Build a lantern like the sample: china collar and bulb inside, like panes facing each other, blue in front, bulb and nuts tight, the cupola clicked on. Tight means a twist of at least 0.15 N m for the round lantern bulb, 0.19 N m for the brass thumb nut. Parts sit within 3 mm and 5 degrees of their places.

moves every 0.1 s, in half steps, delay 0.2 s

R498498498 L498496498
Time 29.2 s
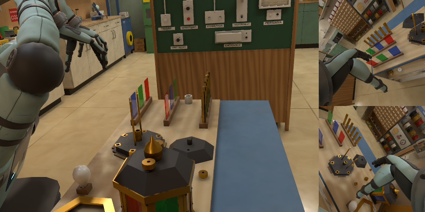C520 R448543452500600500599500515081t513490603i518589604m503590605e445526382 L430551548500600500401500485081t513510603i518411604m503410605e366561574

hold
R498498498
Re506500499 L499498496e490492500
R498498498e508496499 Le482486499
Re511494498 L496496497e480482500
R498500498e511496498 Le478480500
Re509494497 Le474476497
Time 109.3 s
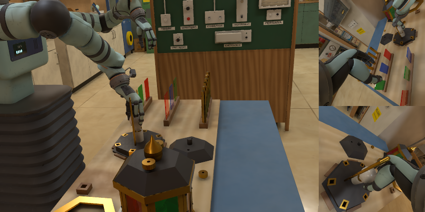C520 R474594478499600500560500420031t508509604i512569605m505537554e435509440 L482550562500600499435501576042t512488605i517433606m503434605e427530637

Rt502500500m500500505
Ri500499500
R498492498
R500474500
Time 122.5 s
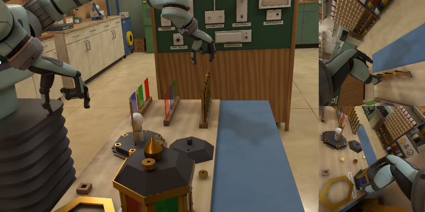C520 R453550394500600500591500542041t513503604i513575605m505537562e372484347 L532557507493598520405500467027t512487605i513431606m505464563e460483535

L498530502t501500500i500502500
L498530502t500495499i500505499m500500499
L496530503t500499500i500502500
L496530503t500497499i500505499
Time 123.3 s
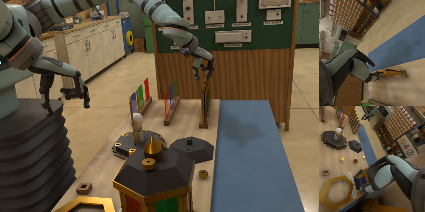C520 R452550394500600500591500542041t513503604i513575605m505537562e372484347 L532571507493598519405500467014t513480604i513443605m505464562e463491534

L498522500t500500499
L496520501
L496518503
L498516502
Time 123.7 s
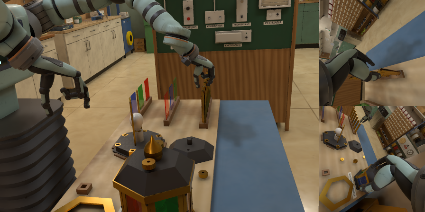C520 R453550394500600500591500542041t513503604i513575605m505537562e372484347 L532578507493598519406500467015t513480605i513441605m505464562e464495533

L498516502
L498514502
L498510502
L498510500
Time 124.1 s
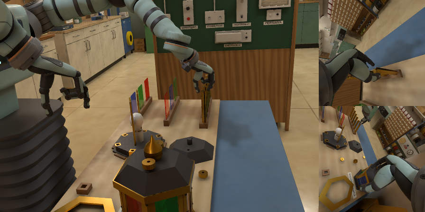C520 R452550394500600500591500542041t513503604i513575605m505537562e372484347 L532582507493598519406500467015t513480604i513441605m505464562e465498532

L498510500
L496510503
L496508503
L498504502
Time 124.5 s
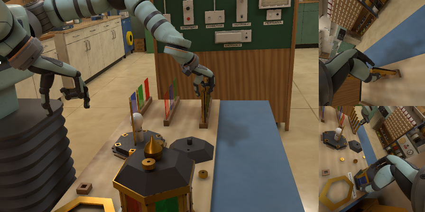C520 R452550394500600500591500542041t513503604i513575605m505537562e372484347 L532585506493598519406500467015t513480604i513441605m505464562e465501531

hold
hold
hold
L496496503500502500500t500496500i500505500
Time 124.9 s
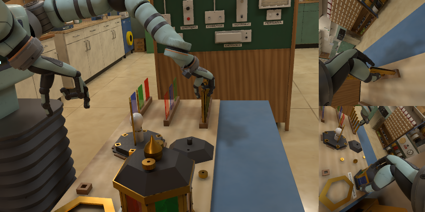C520 R453550394500600500591500542041t513503604i513575605m505537562e372484347 L532587507493598519406500467015t513480604i513441605m505464562e465502531

L496494503500504500500
Li500505500
Lt500497500i500505500
Lt500497500i500505500
Lt500497500i500506500
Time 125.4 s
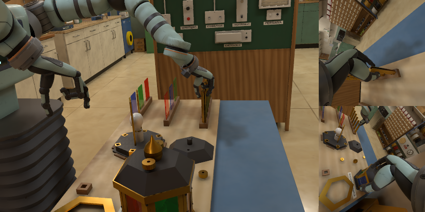C520 R452550394500600500591500542041t513503604i513575605m505537562e372484347 L532587507494598519405500469009t513477604i513446606m505464562e465501532

Lt500497500i501506500
Lt500497501i501506500
Lt500496500i501506499
Lt500497500i500503499
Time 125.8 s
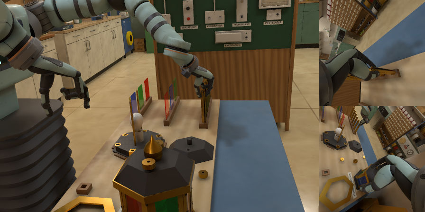C520 R453550394500600500591500542041t513503604i513575605m505537562e372484347 L532587507494598519405500469003t513474604i513452606m505464562e465501532

Lt500496498i500505498
Lt500491497i501509497m500500498
Lt501490497i502511496m500500497
hold
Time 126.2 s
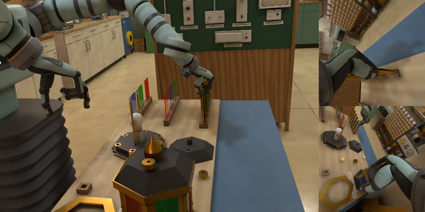C520 R452550394500600500591500542041t513503604i513575605m505537562e372484347 L532587507494598519405500469001t513473605i514455606m505464562e465501532

L496494503m501500497
L496482503t501490497
L498468502m500500497
L494458503500498500500
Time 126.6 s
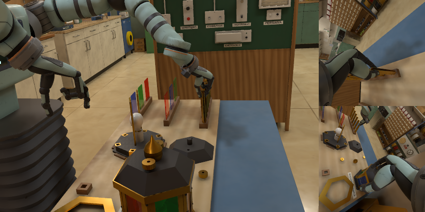C520 R453550394500600500591500542041t513503604i513575605m505537562e372484347 L532586507494598519405500469000t513472604i514456606m505464559e465501532

L488454502500494500500
L480454502500482500500m500500498
L470458502500472502500
L464464503500466502500
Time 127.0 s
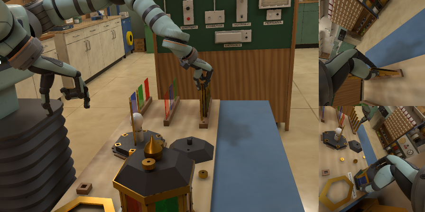C520 R453550394500600500591500542041t513503604i513575605m505537562e372484347 L531579507494598519406500467000t513472604i514456605m505464556e464495533

L462470501500464500500m500499498
L464474501500464500500
L464476501500464502500
L465478498500464502500
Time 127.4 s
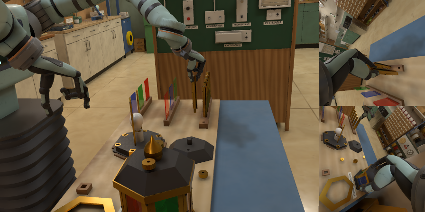C520 R452550394500600500591500542041t513503604i513575605m505537562e372484347 L524571507489598517416500446000t513472604i514456606m505463554e462489531

L467480496502464502500
L467482496502464502500
L466482494500464500500
L468482494500464500500
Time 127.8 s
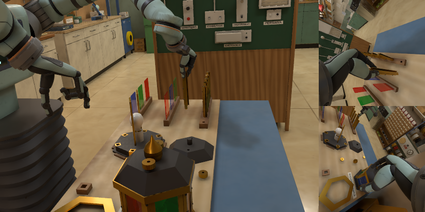C520 R452550394500600500591500542041t513503604i513575605m505537562e372484347 L517567506485598514434500425000t512472604i514456605m505463553e461485528

L470484493500464502500
L470486493500464502500
L472486493500466500500
L472486491500466500500
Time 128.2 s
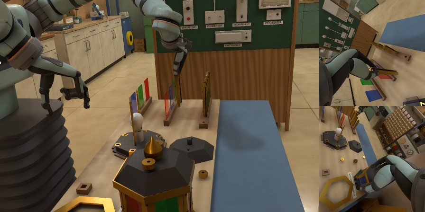C520 R452550394500600500591500542041t513503604i513575605m505537562e372484347 L510564504481598509456500410000t512472604i514456605m505463553e460484524

L472488491500464502500
L473488489500464502500
L475488488500466500500
L477488486498466500500
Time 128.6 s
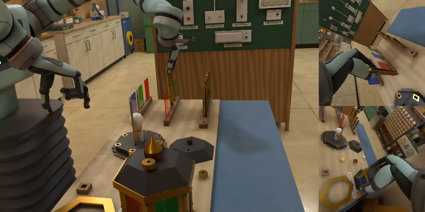C520 R452550394500600500591500542041t513503604i513575605m505537562e372484347 L504561502480598504482500402000t512472604i514456605m505463553e460483522

L477490486498464500500t502490497i501509497m500499500
L477492486500464500500
L477492486500466500500
L479492484500466502500
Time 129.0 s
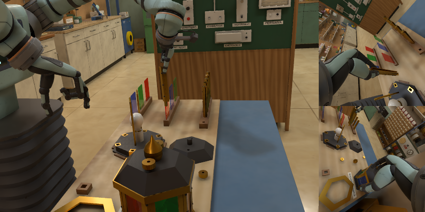C520 R452550394500600500591500542041t513503604i513575605m505537562e372484347 L499560498480598498509500400000t512472604i514456606m505463553e460484520

L480492481500464502500
L482492481500464500500
L482494481498466500500
L482496479498466500500
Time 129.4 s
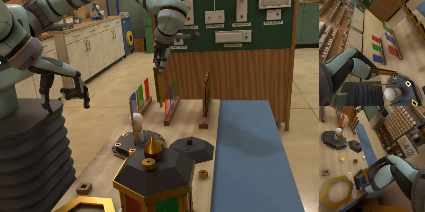C520 R452550394500600500591500542041t513503604i513575605m505537562e372484347 L495558493480598493535500406000t513472604i514455606m505462553e460486518

L482496479500464500500
L483496477500464500500
L485498476500464500500
L485498474498464500500
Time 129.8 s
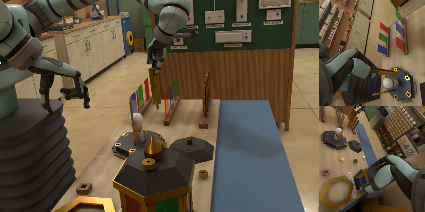C520 R452550394500600500591500542041t513503604i513575605m505537562e372484347 L492558488483598488559500419000t513472604i514455606m505462553e461488518

L487500474498466500500
L487502474498466500500
L487504472500464500500
L488506472500464500500
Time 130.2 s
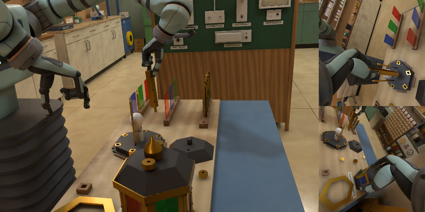C520 R452550394500600500591500542041t513503604i513575605m505537562e372484347 L489558482487598484578500438000t513472604i514455606m505462553e462491518

L490510469498464500500
L492514467498464500500
L492522469498466500500
L493536473498472500500
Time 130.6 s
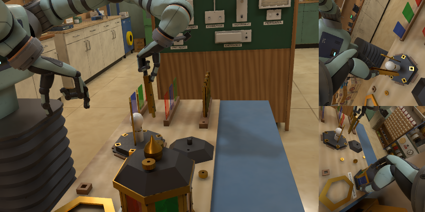C520 R452550394500600500591500542041t513503604i513575605m505537562e372484347 L487560474492598481592500461000t513472604i514455606m505462553e463494520

L494550479498478500500
L496552489500486500500
L498544498
L498538502
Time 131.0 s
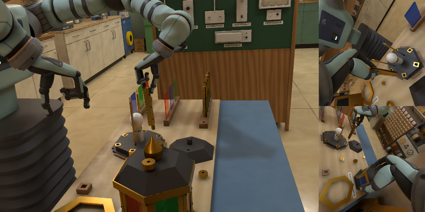C520 R452550394500600500591500542041t513503604i513575605m505537562e372484347 L486568468496598480598500482000t513472604i514455606m505462553e464501519

L497532505
L497518505
hold
hold
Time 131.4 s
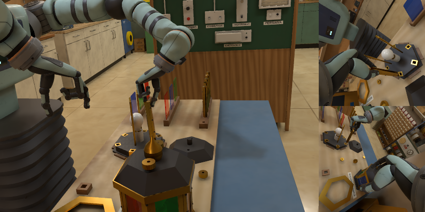C520 R453550394500600500591500542041t513503604i513575605m505537562e372484347 L486578467496598480599501484000t513472604i514455606m505462553e465508518

hold
L496498503
L494500503
L495502505498502498500
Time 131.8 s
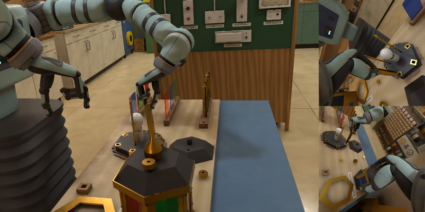C520 R452550394500600500591500542041t513503604i513575605m505537562e372484347 L486579467496598480599501484000t513472604i514455606m505462553e465508518

L495502505
L495502505500502500500
L495500505
hold
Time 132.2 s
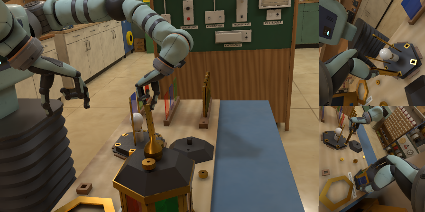C520 R452550394500600500591500542041t513503604i513575605m505537562e372484347 L486580467497598479599500483000t513472604i514455606m505462553e465508519

hold
hold
hold
L497498505
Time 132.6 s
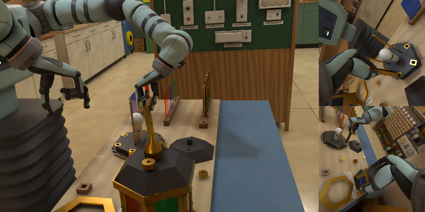C520 R452550394500600500591500542041t513503604i513575605m505537562e372484347 L485580468496598479598500483000t513472604i514455606m505462553e465508519

L497500505
L499504504
L499506504
L499506504
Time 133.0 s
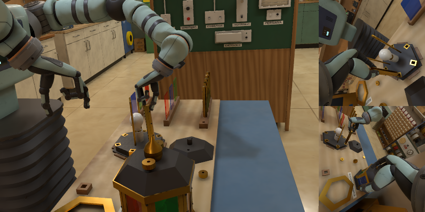C520 R452550394500600500591500542041t513503604i513575605m505537562e372484347 L485580468496598479598500483000t513472604i514455606m505462553e465508519

L501506504
L501506504
L503506504
L505506503
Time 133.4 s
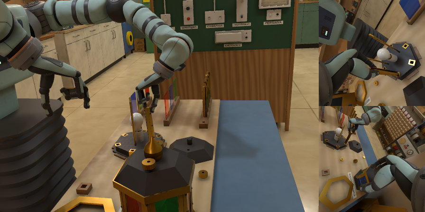C520 R452550394500600500591500542041t513503604i513575605m505537562e372484347 L486583468496598479599500483000t513472604i514455606m505462553e465510519

L503506506
L501506506
L501506504
hold
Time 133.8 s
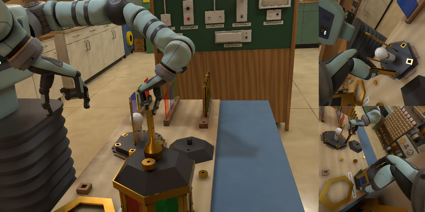C520 R452550394500600500591500542041t513503604i513575605m505537562e372484347 L487585469496598479598500483000t513472604i514455606m505462553e465512518

hold
Lt501492498i501508497
Lt500497499i500503499
Lt500501500i500499500
Lt500501500i500499500
Lt500502500i500498500
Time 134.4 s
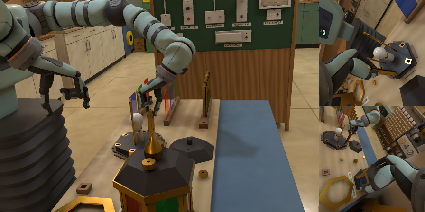C520 R452550394500600500591500542041t513503604i513575605m505537562e372484347 L487586469496598479598500483001t513472604i514455606m505462553e465513518

Lt501502500i500498500
Lt500505500i499494500m500500501
Lt500509500i499487500m500501504
Lt500507500i499489499m500502506
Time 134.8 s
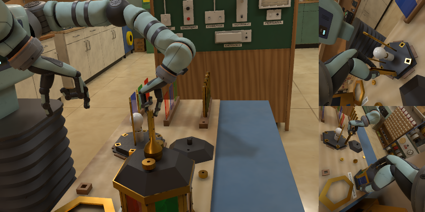C520 R453550394500600500591500542041t513503604i513575605m505537562e372484347 L487586469496598479598500483005t513475604i514453606m505462553e465513518

Lt500503500m500501504
Lt500499500i500498500
Lm500500502
L496494503
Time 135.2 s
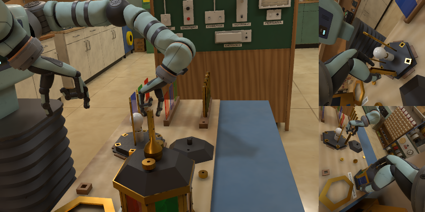C520 R452550394500600500591500542041t513503604i513575605m505537562e372484347 L487586469496598479598500483016t513481604i513441605m505463558e465513518

L496476503m500500502
L499456504500502500500m500500502
L506454511502514500500
L514464520504526499500m500500502
L519474523506534499500
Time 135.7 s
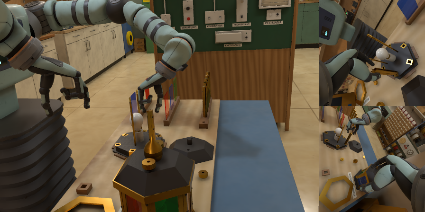C520 R453550394500600500591500542041t513503604i513575605m505537562e372484347 L487581469496598479598500482015t513480604i513441606m505464560e465510518

L519482525506536497500
L519486525506536497500
L519488527506536497500
L519488525506536497500
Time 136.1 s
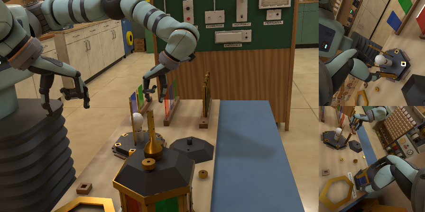C520 R452550394500600500591500542041t513503604i513575605m505537562e372484347 L491575473493598484592500460015t513480604i513441606m505464562e463507513

L519488525505536495500
L517490527505536495500
L517492527505536495500
L519492525505536495500
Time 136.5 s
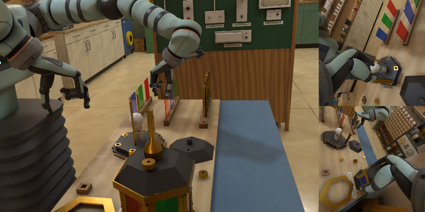C520 R452550394500600500591500542041t513503604i513575605m505537562e372484347 L496573478492599489578500437015t513480604i513441606m505464562e462506507

L519492527505536495500
L517492527505536493500
L519492527503534493500e503488516
L519494527503536493500e503486514
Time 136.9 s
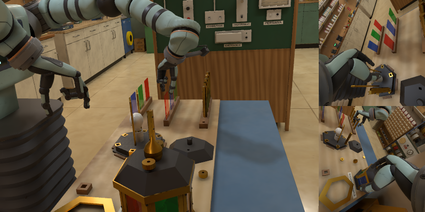C520 R452550394500600500591500542041t513503604i513575605m505537562e372484347 L501572484493600495557500418015t513480604i513441606m505464562e461503506

L519494527503536493500e503484514
L519492527503536493500
L517494525501536494500
L517496527501536494500
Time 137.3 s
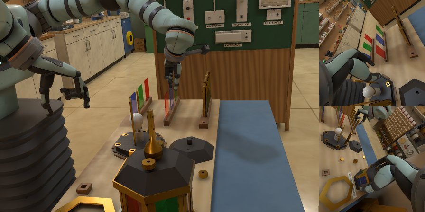C520 R453550394500600500591500542041t513503604i513575605m505537562e372484347 L506571489497600499533500406015t513480604i513441606m505464562e462499510

L519496527501536494500
L519496527501536494500
L520496529499534494500
L520496529499534494500
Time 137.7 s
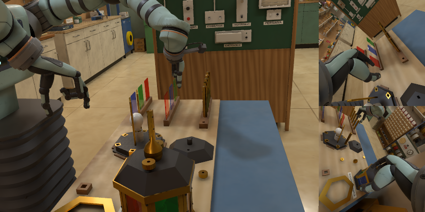C520 R452550394500600500591500542041t513503604i513575605m505537562e372484347 L511571495501600500506500400015t513480604i513441606m505464562e462494515

L519496527499536492500
L519498527499536492500
L520498529499536494500
L520498529497536494500
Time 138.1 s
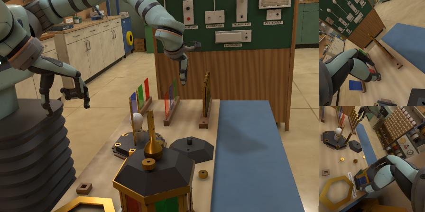C520 R453550394500600500591500542041t513503604i513575605m505537562e372484347 L516571500505600499479500402015t513480604i513441606m505464562e462490523

L519498527497536494500
L519500527497534494500
L519502527497534494500
L520502529495536495500
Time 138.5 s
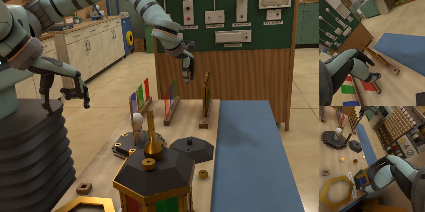C520 R452550394500600500591500542041t513503604i513575605m505537562e372484347 L521571506509600495453500412015t513480604i513441606m505464562e462487532

L520502529495536495500
L519502527495536495500
L519504527495534495500
L520506529495534495500
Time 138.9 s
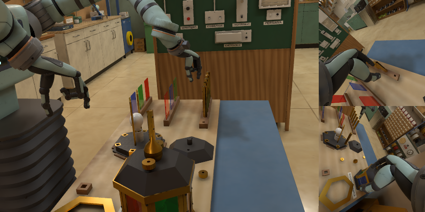C520 R452550394500600500591500542041t513503604i513575605m505537562e372484347 L526572511510599490431500428015t513480604i513441606m505464562e460487543

L522510528495536497500
L521514526493536497500
L519520525493532497500
L514532520495524497500
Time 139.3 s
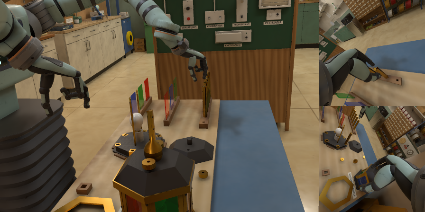C520 R452550394500600500591500542041t513503604i513575605m505537562e372484347 L530574516509598484414500449015t513480604i513441606m505464562e459490553

L509542515495516497500
L503544507498508498500
L498538502
L498520500
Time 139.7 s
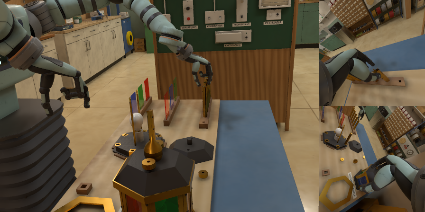C520 R453550394500600500591500542041t513503604i513575605m505537562e372484347 L534581520507597479406500467015t513480604i513441606m505464562e459497558

L498504500
hold
hold
hold
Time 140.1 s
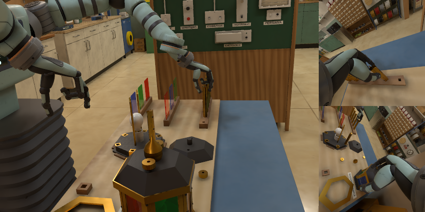C520 R453550394500600500591500542041t513503604i513575605m505537562e372484347 L534587521507597479405500467015t513480604i513441606m505464562e460500558

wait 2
L498498498
hold
L498496500
hold
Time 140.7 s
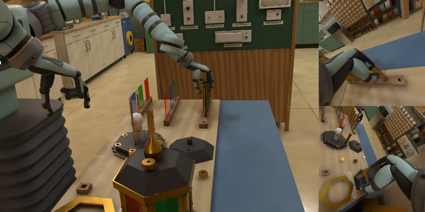C520 R453550394500600500591500542041t513503604i513575605m505537562e372484347 L534587520507597479405500467015t513480604i513441606m505464562e460501558

hold
Lt500495500i500506500
hold
Lt500495500i500507500
Lt500496500i501507500
Lt500496500i501507500
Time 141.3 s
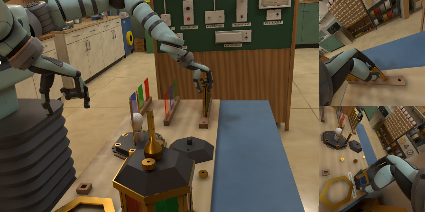C520 R453550394500600500591500542041t513503604i513575605m505537562e372484347 L534587520507597479405500467010t513477605i513445606m505464562e460501558

Lt500496500i501507500
Lt500496500i501507499
Li500504499
Lt500496499i501506498
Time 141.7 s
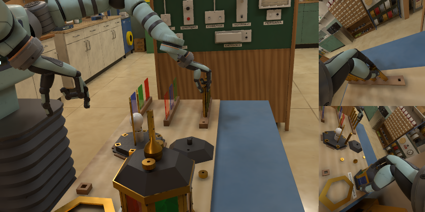C520 R453550394500600500591500542041t513503604i513575605m505537562e372484347 L534587520507597479405500467002t513472605i514452606m505464562e460501558

Lt500491497i501509497m500500498
Lt501489496i502511496m500500497
Lt501489496i502511496
Lm500500497
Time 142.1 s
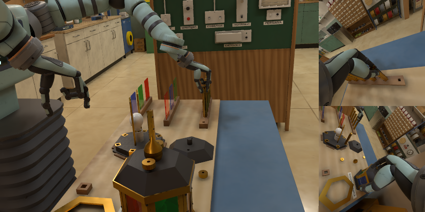C520 R453550394500600500591500542041t513503604i513575605m505537562e372484347 L534587520507597479405500467000t513472605i514455606m505464562e460501558

Lt501490497
Li501511496m500500497
L498490500
L498476500
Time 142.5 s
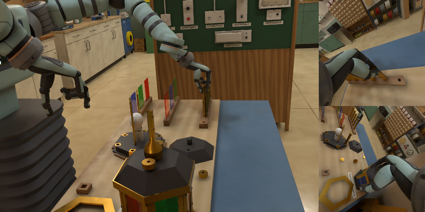C520 R453550394500600500591500542041t513503604i513575605m505537562e372484347 L534587520507597479405500467000t513471604i514455606m505463558e460501558

L496464501t502490497m500500497
L494456499
L486448490500492500500
L471436475500480500500
